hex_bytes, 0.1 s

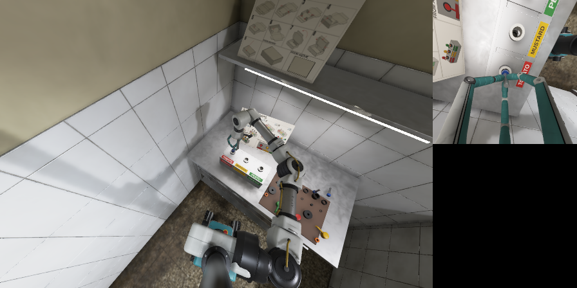R 126 894 537, -3 100 -2, -76 -3 -64, 6, tips 0 -7 199, 9 6 199, -10 6 199. Base. Camera 1097, 0 85 53, 100 0 0

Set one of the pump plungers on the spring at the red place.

7FE803837800800800FAC800800800800800800800800800800800800
